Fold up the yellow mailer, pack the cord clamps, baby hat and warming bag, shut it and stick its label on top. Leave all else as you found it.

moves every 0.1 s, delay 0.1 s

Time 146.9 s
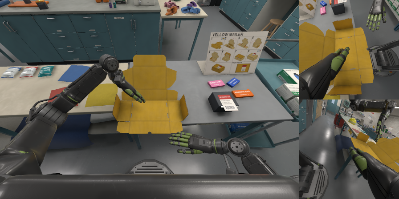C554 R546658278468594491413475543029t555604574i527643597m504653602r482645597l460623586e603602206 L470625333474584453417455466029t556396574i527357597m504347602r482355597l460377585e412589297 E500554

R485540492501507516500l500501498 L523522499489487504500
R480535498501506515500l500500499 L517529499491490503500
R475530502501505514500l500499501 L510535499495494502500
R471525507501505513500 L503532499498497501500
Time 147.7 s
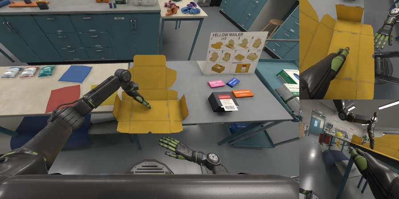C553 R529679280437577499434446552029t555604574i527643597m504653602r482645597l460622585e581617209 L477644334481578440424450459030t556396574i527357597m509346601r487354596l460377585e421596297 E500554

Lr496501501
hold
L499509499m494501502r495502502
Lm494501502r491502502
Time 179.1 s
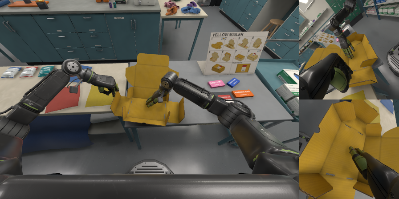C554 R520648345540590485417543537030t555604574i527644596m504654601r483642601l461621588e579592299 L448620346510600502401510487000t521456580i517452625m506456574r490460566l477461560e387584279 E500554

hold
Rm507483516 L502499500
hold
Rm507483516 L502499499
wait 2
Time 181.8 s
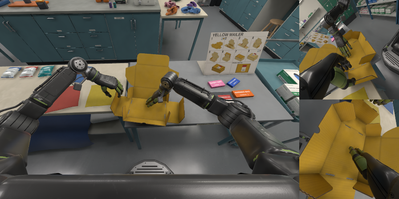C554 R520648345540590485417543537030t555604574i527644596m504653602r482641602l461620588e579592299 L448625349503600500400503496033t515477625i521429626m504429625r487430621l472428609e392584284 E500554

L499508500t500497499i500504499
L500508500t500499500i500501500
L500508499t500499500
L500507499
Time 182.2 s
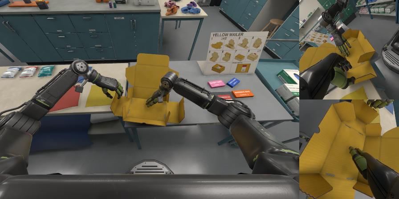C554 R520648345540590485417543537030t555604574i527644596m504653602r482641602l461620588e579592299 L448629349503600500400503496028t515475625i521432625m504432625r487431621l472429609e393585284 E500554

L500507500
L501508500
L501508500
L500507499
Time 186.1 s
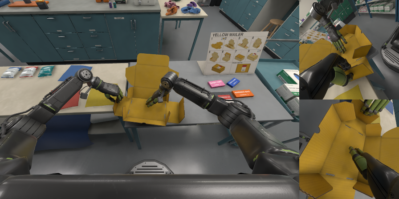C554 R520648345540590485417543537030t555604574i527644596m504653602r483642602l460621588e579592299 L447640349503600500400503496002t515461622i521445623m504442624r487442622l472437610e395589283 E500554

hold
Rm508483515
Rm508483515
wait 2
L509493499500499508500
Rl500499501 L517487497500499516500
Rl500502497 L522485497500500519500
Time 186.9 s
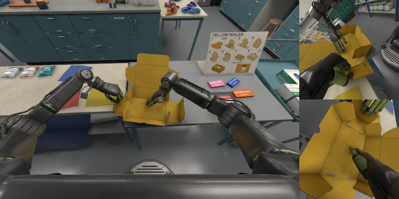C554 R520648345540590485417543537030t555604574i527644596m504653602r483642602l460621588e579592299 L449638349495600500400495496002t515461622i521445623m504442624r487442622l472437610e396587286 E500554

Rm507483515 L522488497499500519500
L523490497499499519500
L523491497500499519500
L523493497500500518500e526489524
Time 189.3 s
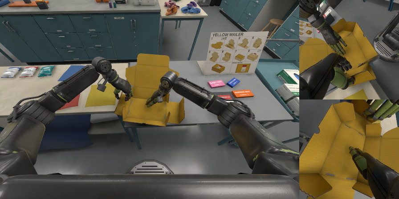C554 R519645344542589483418545535025t555604574i527644596m509645611r483642601l461620589e577590300 L461626347474596499404474495033t515477624i521429626m504429625r487429622l473426609e402582294 E500554

R510452494m498504497 L511483487502489494500
R515457494499502500500m494512490 L506493483502485494500
R513467495500506503500m494513489l500502497 L504497482503483494500
R508481499500510506500m496509491 L504500482503483493500
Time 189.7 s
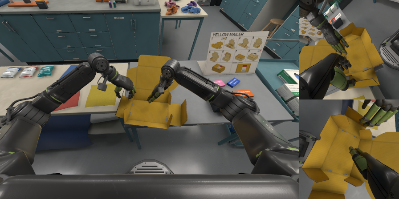C554 R523628342543588481419547536026t555604574i527644596m507647609r483642601l460621588e583585301 L465620341482598498404482478040t515481624i521426626m504425625r487425622l473424609e396583289 E500554

R504492503500513508500 L504500482503483493500
R502498504501515509500 L503500483503482493500
R501498503501515510500 L503500483503482493500
R502497502501515510500 L504500482503482493500
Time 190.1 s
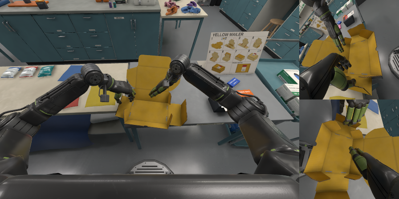C554 R524625343528593475423537552030t555604574i527644596m504653602r483642601l461620588e587587298 L467620334492600500412493453040t515481624i521426626m504425625r487425622l473424609e390586279 E500554

R502497502501515510500 L504500482503482493500
R502498503502515510500 L505501482503482493500
R502498503502515510500 L506502482504483494500
R502498503501515510500 L508505482505483495500
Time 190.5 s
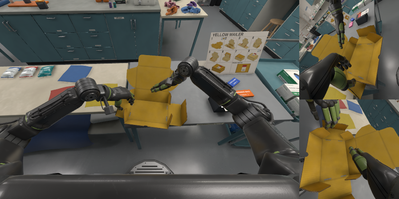C554 R524624345508596473432525569030t555604574i527644596m504653602r483642601l461620588e592590293 L469621327502600504427505431040t515481624i521426626m504425625r487425622l473424609e387590271 E500554

R502497503501514510500 L510508483506483495500e504517484
R502498502501514510500 L513510484507483495500
R501498502501515510500 L514510484507483496500
R502498502502515510500 L515511484508483496500
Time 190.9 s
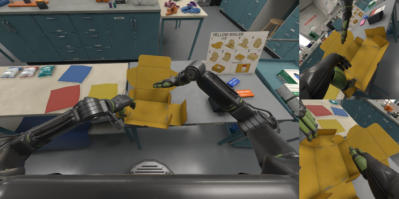C554 R524624346488596475446515583030t555604574i527644596m504653602r483642601l461620588e595594287 L474624321507599515447516417040t515481624i521426626m504425625r487425622l473424609e390600263 E500554

R502498502502515510500 L515512484508483497500
R502498501501515510500 L515511484508483497500
R501498502501515510500 L514511485508483497500
R501499502501514510500 L514512485509483496500
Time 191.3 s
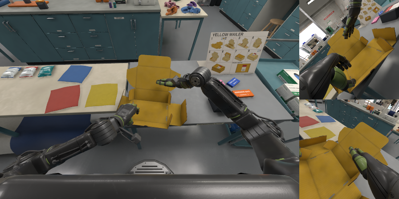C554 R524623348470594482465506593030t555604574i527644596m504653602r483642601l461621588e598598281 L481629314507596527470528409040t515481624i521426626m504425625r487425622l473424609e402614252 E500554

R501499501501514510500 L513511486508484497500
R501498501501515510500 L508505491505490498500
R500498502502515510500 L502501497
R499499502502515509500e500510485
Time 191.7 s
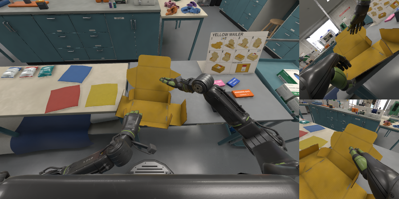C554 R523622350453588493486500599030t555604574i527644596m504653602r483642601l461621588e598603274 L485633310505593537488537408040t515481624i521426626m504425625r487425622l473424609e410620244 E500554

R499499501501514509500
R500499501501514510500
R500499501501514510500
R500498500501509506500
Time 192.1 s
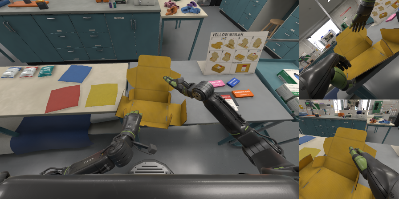C554 R523622351441581507507497600030t555604574i527644596m504653602r483642601l461621588e597608267 L485633310505593537488537408040t515481624i521426626m504425625r487425622l473424609e410620244 E500554

hold
hold
R500500499l500499501
Rl500502497
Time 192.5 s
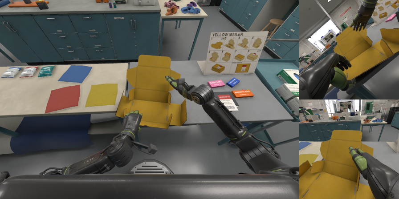C554 R523622351439579510513497599030t555604574i527644596m504653602r483642601l461620589e596609267 L485633310505593537488537408040t515481624i521426626m504425625r487425622l473424609e410620244 E500554

hold
L499499498
R499499498
hold
Rr500499500l499502497 L499499499
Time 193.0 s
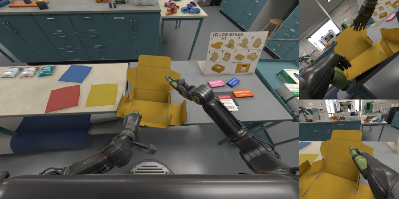C554 R523622351439579510513497599030t555604574i527644596m504653602r483642601l461621588e596609266 L485633310505593537488537408040t515481624i521426626m504425625r487425622l473424609e410620244 E500554

hold
hold
Rt504498501i500499501l500500499
Rt524479509i498496504m500497502r500502497
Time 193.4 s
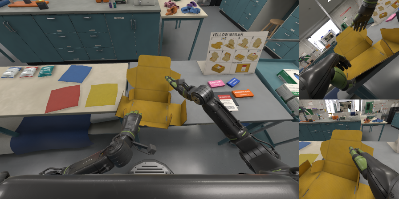C554 R523622351439579510513497599030t555604574i527644596m504653602r483639605l461620589e596609266 L485633310505593537488537408040t515481624i521426626m504425625r487425622l473424609e410620244 E500554

Rt529447525i496491507m500490505r501500498l502501499
Rt508415537i495490508m500484505r503498499l504504496
Rt465400531i497491506m500486502r504495499l507505495
Rt435413509m500488500l506505494
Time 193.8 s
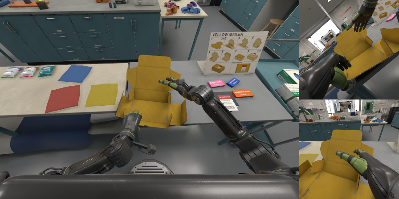C554 R523622351439579510513497599085t580536608i522634605m504639608r485636606l464621588e596609266 L485633310505593537488537408040t515481624i521426626m504425625r487425622l473424609e410620244 E500554

Rt445446493r501497498l504503496
Rt470475488r500498499
Rt494491493
Rt497497496
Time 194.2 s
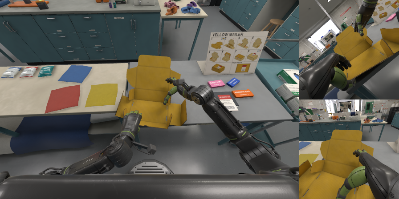C554 R523622351439579510513497599096t517465609i521630607m504630608r487631605l469623586e596609266 L485633310505593537488537408040t515481624i521426626m504425625r487425622l473424609e410620244 E500554

Rt496499498 L500499499t500497500i500503500m500503500r500502500l500503500
Rt497500499 L505503497501500500500t501495500m500502500r500505500l500505500
L512508494502500500500t500499500r500502500l500502500
L511514498t500494499i500504499m500502499r500503500l500502500
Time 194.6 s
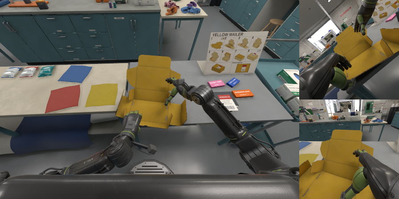C554 R523622351439579510513497599096t515464606i521630607m504630608r487631605l470623586e596609266 L486634309505592538488538408035t515478624i521428626m504427625r487428622l473427609e412621243 E500554

L506516507t499500500i500502500m500502500r500501500e502501504
L503517513t500494499i500504499m500502499r500502500e500499508
L502517514t500501500i501500500m500501500e500499507
L500512510t501495500i500503500m500501500
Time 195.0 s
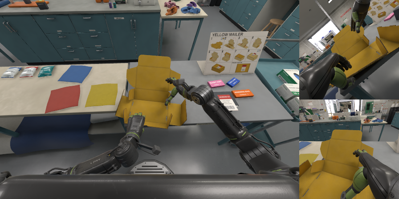C554 R523622351439579510513497599096t515464606i521630607m504630608r487631605l470623586e596609267 L489642313505592539488539409028t515474624i521432625m504429625r487430622l473428609e413621245 E500554

Lt500502501i500499501m500500501
Lm500501500
L500499498t500500501i500501500m500502500r500502500l500502500
Lt500496499i500503499m500501499r500503500l500503500
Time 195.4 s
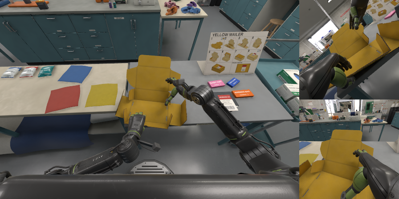C554 R523622351439579510513497599096t515464606i521630607m504630608r487631605l470623586e596609266 L489644315505592539488539409029t515475624i521432626m504430625r487431622l473428609e413621245 E500554

Lt500498500i500502500m500501500r500501500l500501500
L500499500t500495499i500503500m500501500r500504500l500504500
Lt500501500i500500501m500500501r500501500l500501500
Lt500498500i500502500m500504500r500503500l500503500
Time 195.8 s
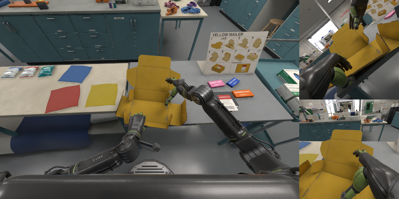C554 R523622351439579510513497599096t515464606i521630607m504630608r487631605l470623585e596609266 L489644315505592538488539409022t515471624i521435625m504432625r487434622l473432609e413621246 E500554

Lm500505500
Lt501493498i500506498m500502499
Lt500500501i500501500m500501500
Lt500496499i500502499m500501499r500503500l500504500
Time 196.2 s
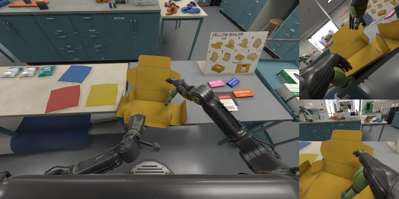C554 R523622351439579510513497599096t515464606i521630607m504630608r487631605l470624585e596609266 L489644315505592539488539409015t516468623i521439625m504435625r487436622l473434609e413621246 E500554

Lt501488496i500506498m500504499
Lt499500500i500499500m500500501r500501500l500501500
Lt499502501i500499501m500503501r500501500l500501500
Lt500497500i500501500m500501500
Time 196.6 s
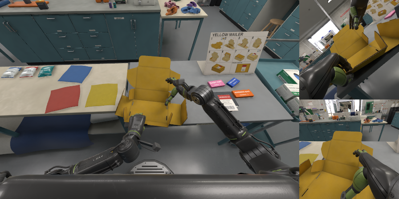C554 R523622351439579510513497599096t515464606i521630607m504630608r487631605l470624585e596609266 L489644315505592539488539409010t515464623i521440624m504437625r487438622l473436609e413621246 E500554

Lt500503501i500499501m500501500
Lt501496499i500501500m500502500
L500498500t501488496i500506498m500505499
Lt500502501i500500501m500501500r500501500
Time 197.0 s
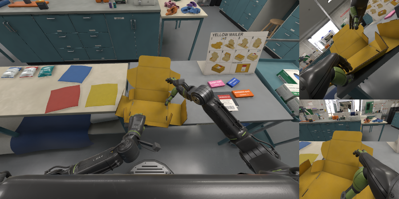C554 R523622351439579510513497599096t515464606i521630607m504630608r487631605l470624585e596609266 L489644315505592538488539409008t516463623i521440625m504440625r487439622l473437609e413621246 E500554

Lt500501501i500500501m500501500r500505500l500504500
Lt501491497i500506498m500503499l500505500
Lt503476489i499514494m500507497r500501500l500502500
Lt502480491i499511495r500503500l500504500
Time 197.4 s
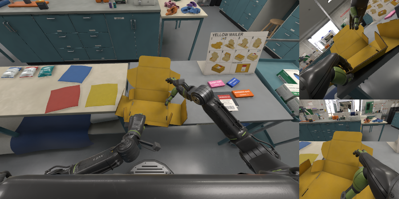C554 R523622351439579510513497599096t515464606i521630607m504630608r487631605l470624585e596609266 L489644315505592539488539409000t516459622i521444624m504443624r487443622l473441609e413621246 E500554

Lt502478489i499513494m500507497r501505498
L500498501498499500500t503479490i500513495
L502495508491497501500r501505498
L503491514486496501500t503478490r500504498
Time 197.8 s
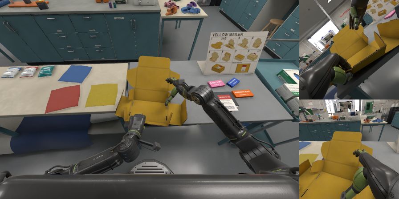C554 R523622351439579510513497599096t515464606i521630607m504630608r487631605l470624585e596609267 L490644316504593536488536408000t516457622i521444624m504444624r488444621l473445609e416622248 E500554

L504492514485495501500
L503495511487494501500t502477489i498514494m501507497l500501500
L503496508489494501500
L502497507490494501500
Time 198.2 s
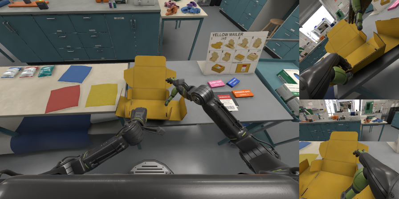C554 R523622351439579510513497599096t515464606i521630607m504630608r487631605l470624585e596609266 L491641321501599517496517402000t516457622i520444624m504444624r487444621l473445609e426623257 E500554

L501499505493495500500
L501501503496497500500
L500503501498498500500
L499504500
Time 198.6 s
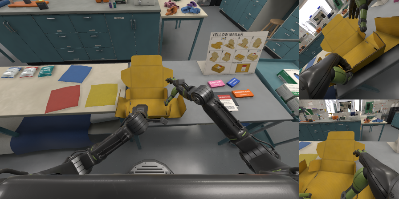C554 R523622351439579510513497599096t515464606i521630607m504630608r487631605l470624585e596609266 L492641323500600508501508400000t515457622i519444624m505444624r487444621l473446609e430623259 E500554

hold
hold
hold
L499501493
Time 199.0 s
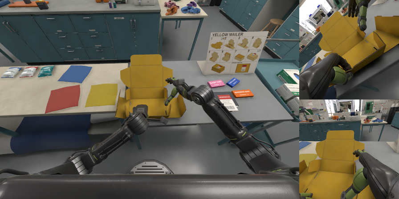C554 R523622351439579510513497599096t515464606i521630607m504630608r487631605l470624585e596609266 L492642323500600508502508400000t515457622i519444624m505444624r487444621l473446609e430623259 E500554

L499503487e496501495
L499505488
L499505493
L500506497
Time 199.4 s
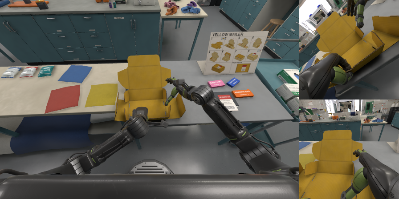C554 R523622351439579510513497599096t515464606i521630607m504630608r487631605l470624585e596609266 L492644319500600508502508400000t516457622i519444624m505444624r487445621l473446609e428624257 E500554

L500506499i501515494r500501500
L500506502
L500505507
L500505510
